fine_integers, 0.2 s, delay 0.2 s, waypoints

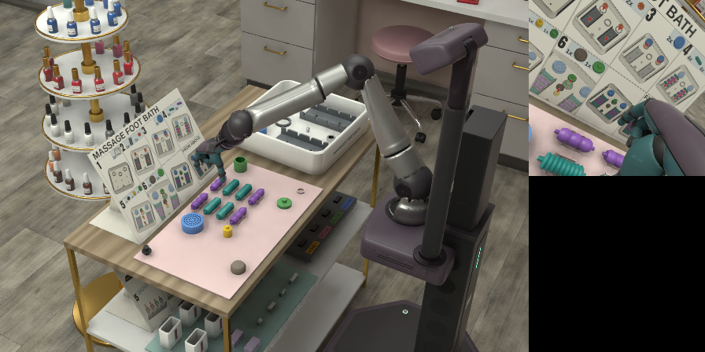R 623 199 113, 0 -1 -100, 99 -11 0, 56, tips 15 -2 125, 15 95 126, 6 43 74, -10 40 66, -21 39 60. Base. Camera -449 1700 1474, 41 -69 -60, -86 -51 0
62311,19859,11263,23342,20980,-87,5609,1511,-195,12455,1465,9496,12596,638,4332,7406,-975,3997,6600,-2143,3881,5971,0,0,0

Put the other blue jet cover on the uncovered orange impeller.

61390,25155,10583,20846,23516,-81,5672,1449,-252,12448,1461,9476,12599,640,4306,7369,-977,4004,6607,-2106,3928,5933,16,-19,0
